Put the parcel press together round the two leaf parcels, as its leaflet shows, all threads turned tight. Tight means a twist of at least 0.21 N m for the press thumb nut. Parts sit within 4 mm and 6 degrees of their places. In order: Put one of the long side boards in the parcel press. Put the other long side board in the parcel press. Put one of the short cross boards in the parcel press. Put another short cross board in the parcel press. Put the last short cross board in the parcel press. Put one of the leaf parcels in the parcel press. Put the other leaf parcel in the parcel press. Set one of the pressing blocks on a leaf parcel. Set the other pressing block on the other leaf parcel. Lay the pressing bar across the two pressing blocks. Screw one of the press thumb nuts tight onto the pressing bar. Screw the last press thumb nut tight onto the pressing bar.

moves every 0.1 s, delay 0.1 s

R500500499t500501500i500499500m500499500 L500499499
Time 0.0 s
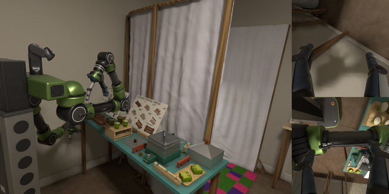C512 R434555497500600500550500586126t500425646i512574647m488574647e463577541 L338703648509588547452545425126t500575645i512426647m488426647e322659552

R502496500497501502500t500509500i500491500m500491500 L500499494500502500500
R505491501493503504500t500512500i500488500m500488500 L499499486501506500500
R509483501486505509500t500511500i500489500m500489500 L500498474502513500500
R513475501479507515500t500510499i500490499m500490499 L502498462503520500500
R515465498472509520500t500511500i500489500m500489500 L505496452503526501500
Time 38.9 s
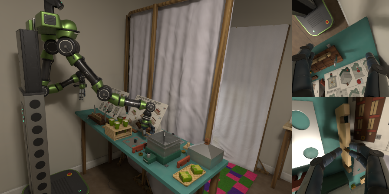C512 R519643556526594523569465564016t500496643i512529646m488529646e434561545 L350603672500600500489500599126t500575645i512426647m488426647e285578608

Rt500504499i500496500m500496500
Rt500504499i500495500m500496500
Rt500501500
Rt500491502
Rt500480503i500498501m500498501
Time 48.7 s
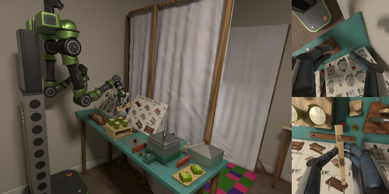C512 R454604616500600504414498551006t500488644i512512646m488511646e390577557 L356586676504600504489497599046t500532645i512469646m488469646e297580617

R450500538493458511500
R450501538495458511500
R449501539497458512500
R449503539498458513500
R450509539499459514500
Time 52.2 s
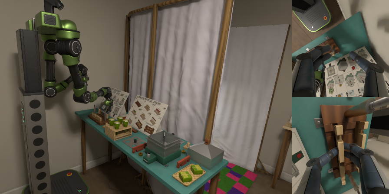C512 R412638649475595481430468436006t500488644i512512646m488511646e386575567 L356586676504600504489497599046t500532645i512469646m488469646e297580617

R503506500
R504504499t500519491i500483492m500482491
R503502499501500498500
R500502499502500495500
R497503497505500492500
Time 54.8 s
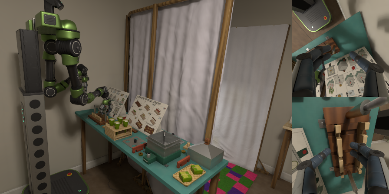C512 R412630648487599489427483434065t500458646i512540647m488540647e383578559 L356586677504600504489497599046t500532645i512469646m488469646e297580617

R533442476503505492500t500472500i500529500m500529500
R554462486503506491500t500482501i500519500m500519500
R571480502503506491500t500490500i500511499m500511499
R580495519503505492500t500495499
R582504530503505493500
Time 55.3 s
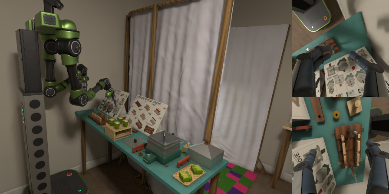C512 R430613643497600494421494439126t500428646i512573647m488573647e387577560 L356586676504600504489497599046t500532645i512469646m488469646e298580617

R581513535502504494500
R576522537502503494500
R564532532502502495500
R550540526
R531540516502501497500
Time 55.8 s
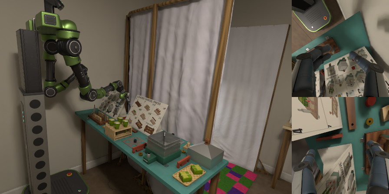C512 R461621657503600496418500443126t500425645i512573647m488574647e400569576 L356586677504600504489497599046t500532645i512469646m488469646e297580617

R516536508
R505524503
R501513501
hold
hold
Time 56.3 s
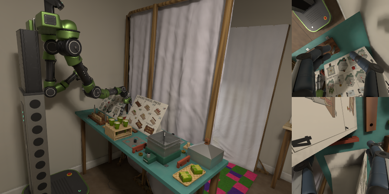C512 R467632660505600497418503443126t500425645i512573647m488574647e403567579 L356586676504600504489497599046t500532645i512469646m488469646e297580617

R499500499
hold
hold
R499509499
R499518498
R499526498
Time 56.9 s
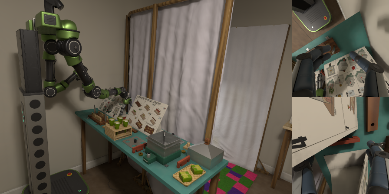C512 R467635660505600497418503443126t500425645i512573647m488574647e403567579 L356586676504600504489497599046t500532645i512469646m488469646e297580617

R499528499
R499525499
R499520499
R499512499
hold
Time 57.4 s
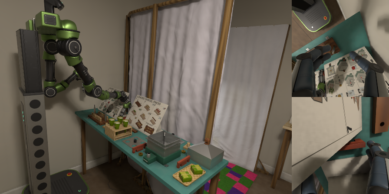C512 R467644660505600497418503443126t500425645i512573647m488574647e404566581 L356586677504600504489497599046t500532645i512469646m488469646e297580617

hold
R500500499
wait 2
Rt500502499i500497500
Ri500491502
Rt500503499i500490502
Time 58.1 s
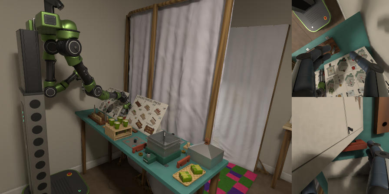C512 R467645660505600497418503443126t500426645i512572647m488574647e404565581 L356586676504600504489497599046t500532645i512469646m488469646e297580617

Rt500507500i500490502
Rt500506501i500491501
Rt500507501i500490501
Rt500509502i500487502
Rt500512502
Rt500514503
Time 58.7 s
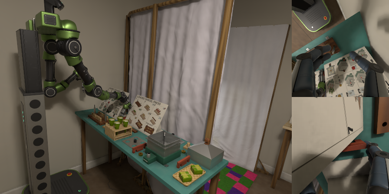C512 R467645660505600497418503443121t500432645i512564648m488574647e404565581 L356586676504600504489497599046t500532645i512469646m488469646e297580617

Rt500515504
hold
hold
R499485499
R498469498
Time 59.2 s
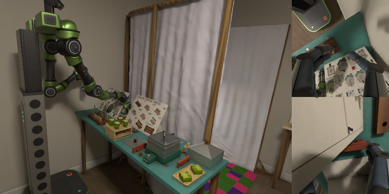C512 R467644659505600497418503443118t500436646i512568647m488574647e404566581 L356586676504600504489497599046t500532645i512469646m488469646e297580617

R494446497
R486429493
R470424486
R454428480
R437441473499499501500
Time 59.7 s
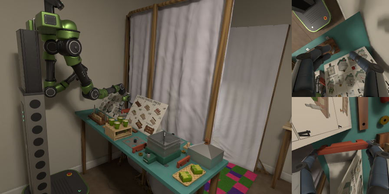C512 R459619657506600498418504443118t500436646i512568647m488574647e397571573 L356586676504600504489497599046t500532645i512469646m488469646e297580617

R426455468
R418470465499499501500
R415484463
R416502464
R421520466
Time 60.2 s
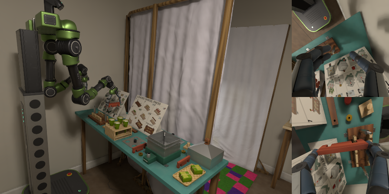C512 R427607644506600498418503442118t500436646i512568647m488574647e383578557 L356586676504600504489497599046t500532645i512469646m488469646e297580617

R439539473500499501500
R458552481
R477551489
R489543494
R495527497
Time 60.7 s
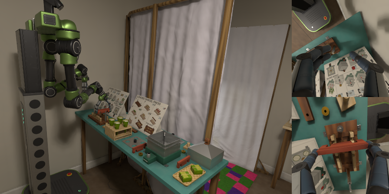C512 R410624638505600498419503442118t500436646i512568647m488574647e378580544 L356586676504600504489497599046t500532645i512469646m488469646e298580617

hold
R498505499500500500500
hold
hold
hold
R500499499
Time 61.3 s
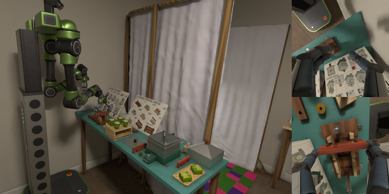C512 R410628638505600498419503442118t500436646i512568647m488574647e378580544 L356586676504600504489497599046t500532645i512469646m488469646e297580617

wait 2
R500504500500500499500
R500509500500500498500
R500513501
R499515500
R499516500
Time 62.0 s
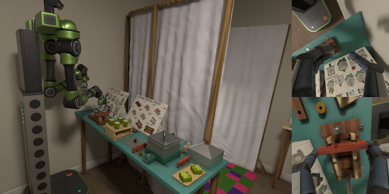C512 R410632638507600497419504442118t500436646i512568647m488574647e378580544 L356586676504600504489497599046t500532645i512469646m488469646e298580617

R499515499
R500514499
R500513499
R500511499
R500509499
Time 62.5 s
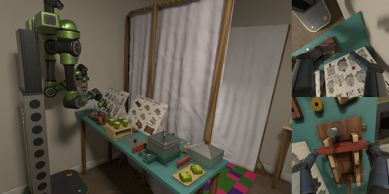C512 R410638638507600497419504442118t500436646i512568647m488574647e378580544 L356586676504600504489497599046t500532645i512469646m488469646e298580617

R500508499
R500507499
hold
hold
hold
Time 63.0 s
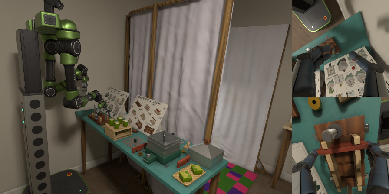C512 R410640638507600497419504442118t500436646i512568647m488574647e378580544 L356586676504600504489497599046t500532645i512469646m488469646e298580617

R499500499
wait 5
Rt500499500i500492502
Rt500501500i500500501
R500499499t500499500i500502500
R500498499t500499501i500503500
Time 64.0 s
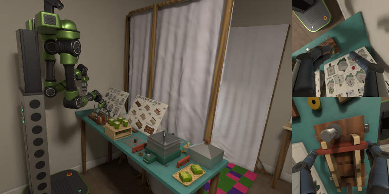C512 R410640638507600497419504442121t500434646i512569647m488574647e378580544 L356586676504600504489497599046t500532645i512469646m488469646e298580617

Rt500497501i500503500
R499495499t500497500i500503500
R500485500t500494500
R502471502500499500500t500494499
R512455511501495502500
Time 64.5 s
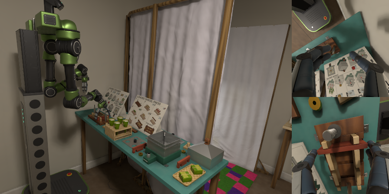C512 R410638638507600497419504442126t500429646i512574647m488574647e378580544 L356586676504600504489497599046t500532645i512469646m488469646e298580617

R522444520501491503500
R530442528501488504500
R533446532501487504500t500499500
R530456528501488504500
R523467522501490503500
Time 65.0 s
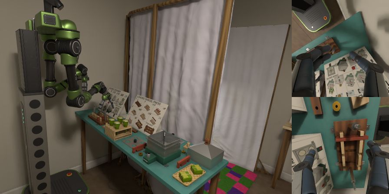C512 R420617647502600499427501432126t500425646i512574647m488574647e382579556 L356586677504600504489497599046t500532645i512469646m488469646e298580617

R514480513
hold
hold
hold
R500499499
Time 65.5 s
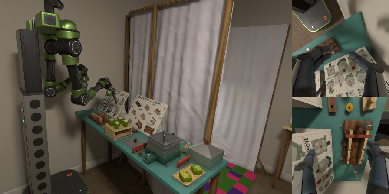C512 R424611652500600500432500427126t500425646i512574647m488574647e385577560 L356586676504600504489497599046t500532645i512469646m488469646e297580617

hold
B500499500
B500495500
B500490500
B500485500
B500480500
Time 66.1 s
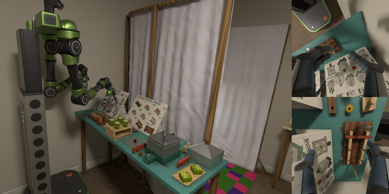C512 R426611650500600500432500427126t500425646i512574647m488574647e387577557 L357586675504600504489497599046t500532645i512469646m488469646e300580614

B500474500
B500469500
B500465499
B500461499
B500456500
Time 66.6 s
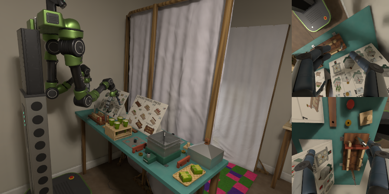C512 R437611637500600500432500427126t500425646i512574647m488574647e399577544 L368586662504600504489497599046t500532645i512469646m488469646e312580600

B500452500
B500448499
B500444499
B500441500
B500438500
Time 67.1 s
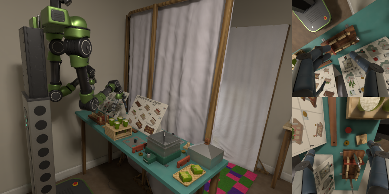C512 R456611616500600500432500427126t500425646i512574647m488574647e418577521 L387586641504600504489497599046t500532645i512469646m488469646e331580578

B500436499
B500433499
B500431499
B500429500
B500428500
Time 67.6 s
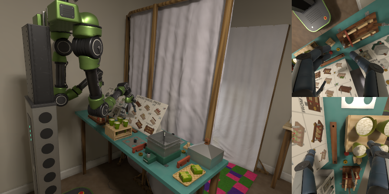C512 R480611588500600500432500427126t500425646i512574647m488574647e442577493 L412586613504600504490497599046t500532645i512469646m488469646e356580550

B499427499
B499427499
B500427499
B500427499
B500427499
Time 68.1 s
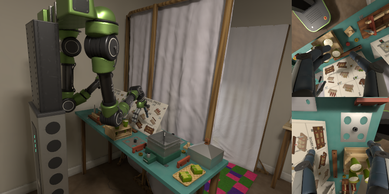C512 R507610556500600500431500427126t500425646i512574647m488574647e469577462 L438586582504600504490497599046t500532645i512469646m488469646e382580519

B500428500
B500430500
B500432499
B500433499
B500436500
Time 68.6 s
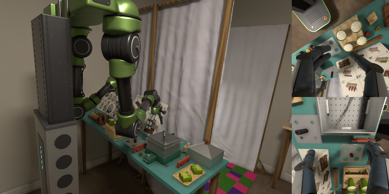C512 R532611526500600500431500427126t500425646i512574647m488574647e494577433 L464586552504600504490497599046t500532645i512469646m488469646e407580490

B500439500
B500442499
B500445499
B500448500
B500452500
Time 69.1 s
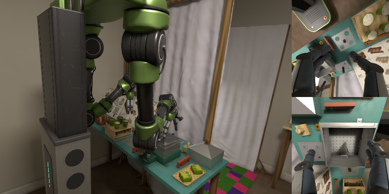C512 R554611501500600500431500428126t500425646i512574647m488574647e514577408 L485586527504600504490497599046t500532645i512469646m488469646e428580466

B500457499
B500461499
B500465500
B500470500
B500476500
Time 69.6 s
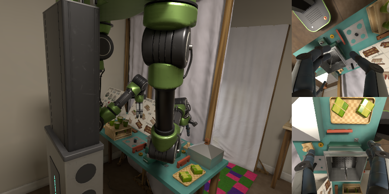C512 R568611484500600500431500428126t500425646i512574647m488574647e528577392 L500586510504600504490497599046t500532645i512469646m488469646e441580450

B500481500
B500485500
B500490500
hold
hold
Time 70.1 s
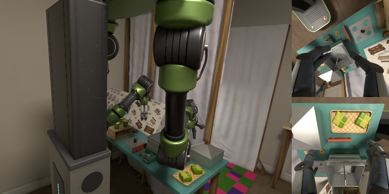C512 R574611478500600500431500428126t500425646i512574647m488574647e532577387 L505586503504600504490496599046t500532645i512469646m488469646e446580445

hold
R497509503
R497520506
R496532508499499501500
R495538509
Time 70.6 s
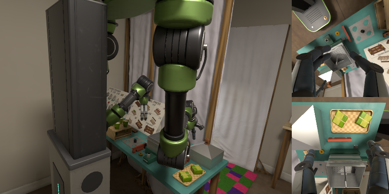C512 R573614480500600500431500428126t500425646i512574647m488574647e532577388 L505586504504600504490497599046t500532645i512469646m488469646e446580445

R495536507
R497530504
R498519502
hold
hold
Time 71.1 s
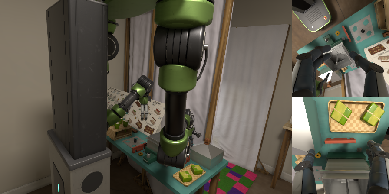C512 R572627482499600499432498427126t500425646i512574647m488574647e532577388 L505586504504600504490497599046t500532645i512469646m488469646e446580445

hold
hold
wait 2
R501507497
R502516496
R502526496
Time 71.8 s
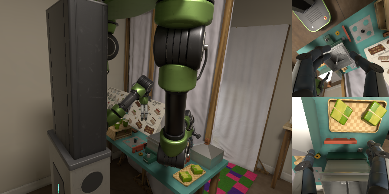C512 R572628482499600499432499427126t500425646i512574647m488574647e532577388 L505586504504600504490497599046t500532645i512469646m488469646e446580445

R501532497
R500533498
R499535496
R499536496t500506502
R501535497t500511505
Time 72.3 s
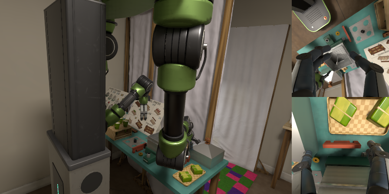C512 R572636482504600504432506427126t500414640i512574647m488574647e531578385 L504585503504600504490496599046t500532645i512469646m488469646e446580445

R502531498t500517508
Rt500524511
Rt500529514
Rt500533515
Rt500536516
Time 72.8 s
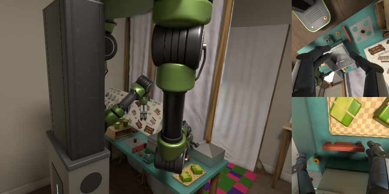C512 R573639482508599509432512427126t500408636i512574647m488574647e530578383 L504585503504600504490496599046t500532645i512469646m488469646e446580445

R500522496t500540516
Rt500506504m500497500
Rt500499500m500491503
Rt500495496m500498500
Rt500501499m500493501
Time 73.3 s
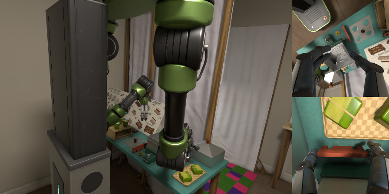C512 R573645482501600501432501427126t500422644i512574647m488569648e532578387 L506586504504600504490497599046t500532645i512469646m488469646e446580445

Rt500503500m500492501
Rt500507501m500491502
Rm500491501
Rt500508501m500491501
Rt500508500m500490501
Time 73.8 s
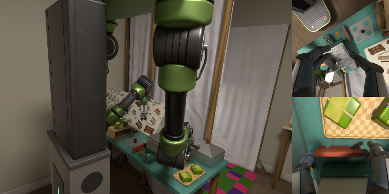C512 R572644481499600499432499427123t500429645i512574647m488563648e532577388 L505586504504600504490497599046t500532645i512469646m488469646e446580445

Rt500510501
Rt500513502
Rt500514503
Rt500515504
hold
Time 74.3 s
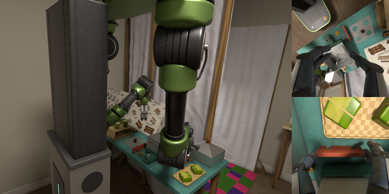C512 R572645481499600499432499427119t500434645i512574647m488566647e532577388 L505586504504600504490497599046t500532645i512469646m488469646e446580445

R500497499
R499485499
R497469498
R487448496501501500500
R476431493
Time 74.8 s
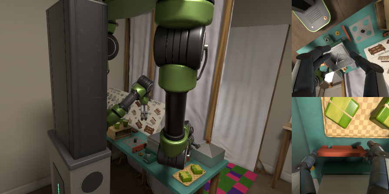C512 R572639481499600499432499427118t500437646i512574647m488569646e531578387 L505586504504600504490497599046t500532645i512469646m488469646e446580445

R464422490
R457419488500501500500
R455424487500502500500
R457432488
R464446489500502500500
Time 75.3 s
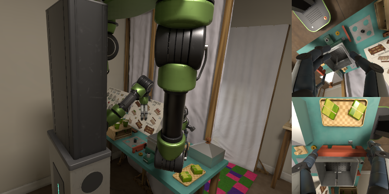C512 R557609478500600501430501428118t500437646i512574647m488569646e528578384 L505586504504600504490497599046t500532645i512469646m488469646e446580445

R473460492
R484475495
R492487497
hold
hold
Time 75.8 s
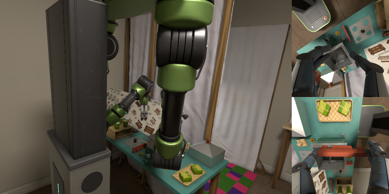C512 R549596476500600501429501429118t500437646i512574647m488569646e527578386 L505586504504600504490497599046t500532645i512469646m488469646e446580445

hold
hold
hold
B500504500
B500509500
B500514500
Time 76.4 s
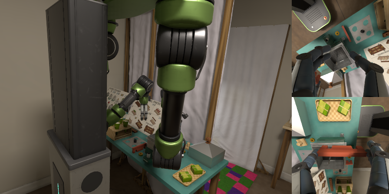C512 R548596476500600501429500429118t500437646i512574647m488569646e525578387 L504585505504600504490496599046t500532645i512469646m488469646e445580446

B500518501
B500523501
B500527500
B500531500
B500535501
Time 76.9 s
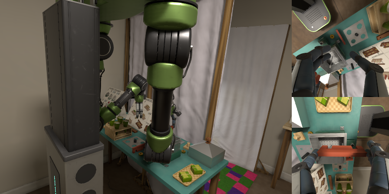C512 R539596487500600501429500429118t500437646i512574647m488569646e517578398 L495586515504600504490497599046t500532645i512469646m488469646e436580456

B500539501
R498499500 B500543501
B500546501
B500550501
B500553501
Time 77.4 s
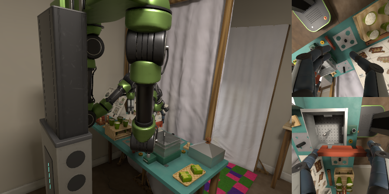C512 R523596506500600501430500429118t500437646i512574647m488569646e501578416 L479586534504600504490497599046t500532645i512469646m488469646e420580475

B500556501
B500558501
B500561501
B500563501
B500565501
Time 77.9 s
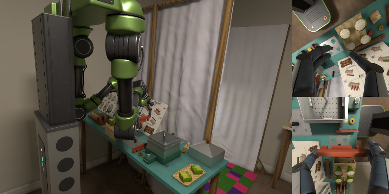C512 R501596531500600501430500429118t500437646i512574647m488569646e480578441 L457586559504600504490497599046t500532645i512469646m488469646e399580500

B500566501
B500567501
B500568501
B499569502
B499570502
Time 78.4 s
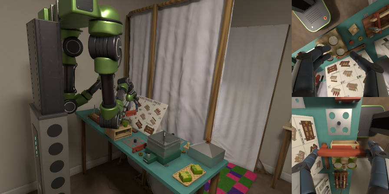C512 R476596560500600500430500428118t500437646i512574647m488569646e455578470 L432586587504600504489497599046t500532645i512469646m488469646e374580528

B500570501
B500569501
B500568501
B500567501
B500566501
